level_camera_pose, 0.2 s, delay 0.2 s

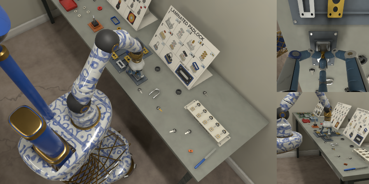R -15 1255 831, -2 100 2, 99 2 10, 10, tips 0 -13 133, 12 7 132, -11 6 132. Base. Camera 1285, 0 87 49, 100 0 0
R496814458498600502599502510010t500500500i500500500m500500500 B500500500

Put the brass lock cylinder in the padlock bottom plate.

R496814458498600503599502510018t500496500i504502500m497501500
